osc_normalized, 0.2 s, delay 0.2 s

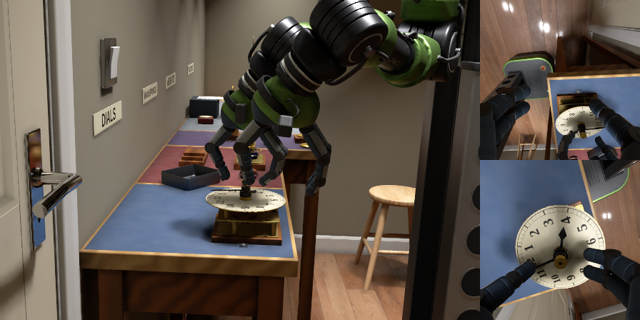R 370 241 99, -1 -1 -100, -95 33 1, 56, tips 0 -38 138, 12 36 139, -12 35 139. L 327 405 142, -1 -24 -97, 98 -19 3, 74, tips 0 46 146, 12 -45 147, -12 -46 146. Base. Camera 417 1187 349, -4 -97 -23, -100 3 3

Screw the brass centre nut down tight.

[-0.153, -0.039, 0.004, -0.001, -0.010, 0.552, -0.17, 0.000, 0.000, 0.000, 0.000, 0.019, 0.007, 0.000, 0.027, 0.007, 0.000, 0.000, 0.000, 0.000, 0.000, 0.000, -0.17, 0.000, 0.000, 0.000, 0.000, 0.000, 0.000, 0.000, 0.000, 0.000, 0.000, 0.000, 0.000]
